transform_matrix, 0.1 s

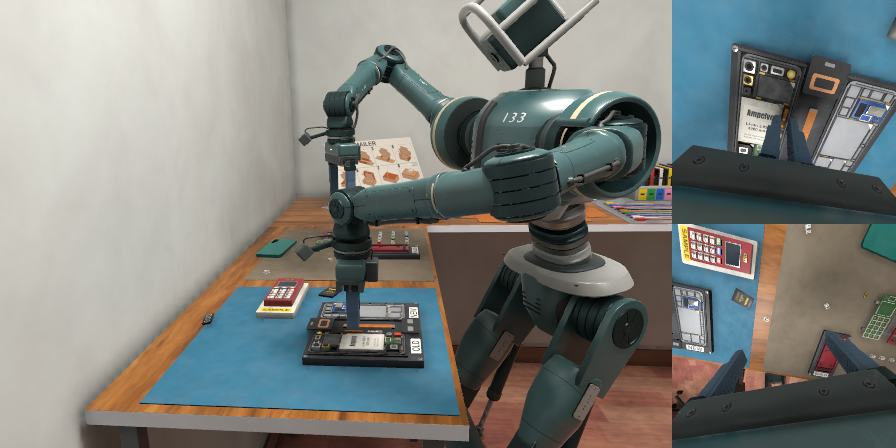R 362 -263 210, 1 0 -100, 0 -100 0, 110. L 470 97 47, 1 0 -100, -43 -90 0, 10. Base. Camera 756 898 429, -30 -92 -23, -95 32 -4
right matrix: 1.000 -0.001 0.008 0.362 -0.001 -1.000 0.004 -0.263 0.008 -0.004 -1.000 0.210; gripper: 0.110
left matrix: 0.905 -0.426 0.005 0.470 -0.426 -0.905 -0.002 0.097 0.005 -0.001 -1.000 0.047; gripper: 0.010
base: 0.000 0.000 0.000

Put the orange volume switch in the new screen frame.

left matrix: 0.905 -0.426 0.004 0.470 -0.426 -0.905 -0.002 0.097 0.005 0.000 -1.000 0.045
